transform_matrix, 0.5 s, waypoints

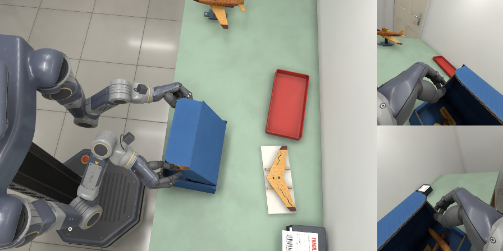R 467 -3 186, 84 29 -47, 34 -94 3, 0, tips 17 38 124, 24 54 126, 6 51 125, -10 43 55, -22 42 51. L 487 224 185, 77 -43 -47, -51 -86 -4, 0, tips 16 -37 124, 24 -54 126, 6 -51 124, -10 -42 56, -22 -42 51. Base. Camera 532 -238 1224, -4 36 -93, 99 10 0
right matrix: 0.432 0.340 0.835 0.467 0.185 -0.940 0.288 -0.003 0.883 0.030 -0.469 0.186; gripper: 0.000; thumb: 0.017 0.038 0.124; index: 0.024 0.054 0.126; middle: 0.006 0.051 0.125; ring: -0.010 0.043 0.055; little: -0.022 0.042 0.051
left matrix: 0.390 -0.506 0.769 0.487 -0.266 -0.862 -0.432 0.224 0.882 -0.036 -0.471 0.185; gripper: 0.000; thumb: 0.016 -0.037 0.124; index: 0.024 -0.054 0.126; middle: 0.006 -0.051 0.124; ring: -0.010 -0.042 0.056; little: -0.022 -0.042 0.051
base: 0.000 0.000 0.000

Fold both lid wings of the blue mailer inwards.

right matrix: 0.295 0.386 0.874 0.454 0.224 -0.917 0.330 -0.003 0.929 0.098 -0.357 0.143; thumb: 0.016 0.059 0.115; index: 0.021 0.042 0.121; middle: 0.006 0.044 0.120; little: -0.021 0.042 0.051
left matrix: 0.260 -0.524 0.811 0.471 -0.268 -0.846 -0.461 0.224 0.928 -0.097 -0.360 0.142; thumb: 0.016 -0.059 0.115; index: 0.021 -0.040 0.121; middle: 0.006 -0.045 0.120; little: -0.021 -0.041 0.051
